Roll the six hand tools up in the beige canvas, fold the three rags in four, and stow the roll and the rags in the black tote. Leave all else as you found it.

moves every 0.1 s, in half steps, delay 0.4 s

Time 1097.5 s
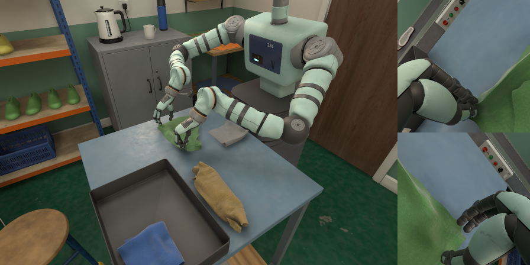C537 R458635450500600500419500441038t512514605i518564605m503564606e472591539 L481633408497600499588503547000t511468605i518458605m504459605e570601388

hold
R502504501501500498500
R500510500
R499512497501500498500
R499512497502500497500
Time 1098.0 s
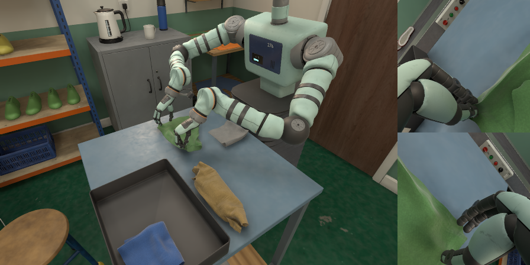C537 R458635450500600500419500441037t513514605i518564605m504564606e472591539 L481633407497600499588503547000t511468605i518458605m504459605e570601388

R500510500
R500508500501500498500
R500506500
Rm500501500
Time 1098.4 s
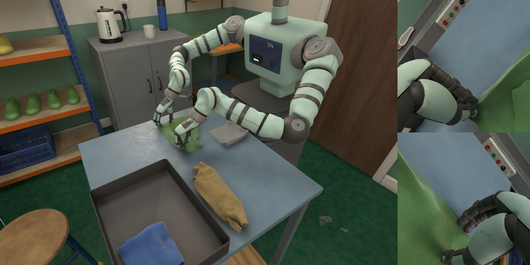C537 R458638450502600501419502441037t513514605i518564605m504564606e472592539 L481633407497600498588503547000t511468605i518458605m504459605e570601388

R502504501
Rm500502500
Rt500503499i500498500m500498500
Rt500506499i500495500m500496500
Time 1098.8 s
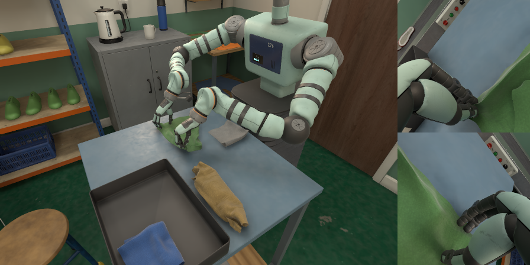C537 R458639450502600501419503441036t513514605i517563605m504563605e472592538 L481633407497600498588503547000t511468605i518458605m504459605e570601388

R502504501t500505500
Rt500504500m500496500
Rt500503500i500496500m500496500
Rt500504500i500496500m500496500
Ri500496500m500496500
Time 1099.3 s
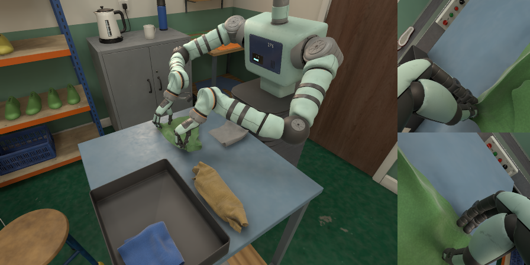C537 R458639449502600501419502441031t513518604i517562605m504561605e472592538 L481633407497600499588503547000t511468605i518458605m504459605e570601388

Rt500503500i500496500m500496500
Rt500503500i501496500m500496500
Rt500503500i501496500m500496500
Rt500503500i500496500m500496500
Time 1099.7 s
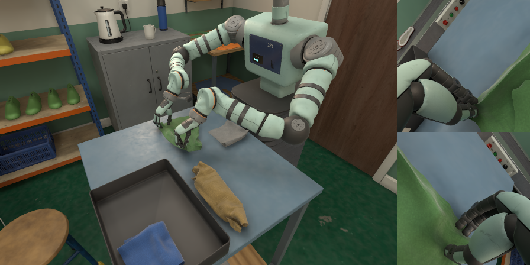C537 R458639449502600501419502441022t513522604i517558605m504556605e472592538 L481633407497600499588503547000t511468605i518458605m504459605e570601388

Rt500504500i500496500m500496500
Rt500504500i500496500m500496500
Rt500504500i500497500m500496500
Rt500504500i500497500m500496500
